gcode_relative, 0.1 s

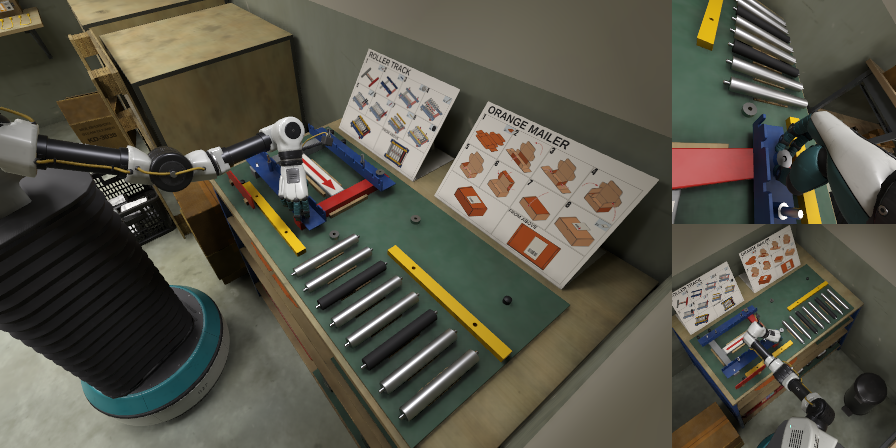R 468 -545 59, 1 0 -100, -77 -64 -1, 16, tips 12 31 123, 23 61 125, 1 63 125, -11 43 56, -22 41 51. Base. Camera -34 -1069 757, 53 43 -73, 58 -81 -6

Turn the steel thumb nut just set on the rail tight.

G91 G1 X-0.3 Y0.4 Z0.4 A0.0 B0.0 C0.0 S2.0
M100 (thumb) -7.0 -16.2 6.5
M100 (index) 2.4 8.6 3.5
M100 (middle) 0.2 8.7 3.9
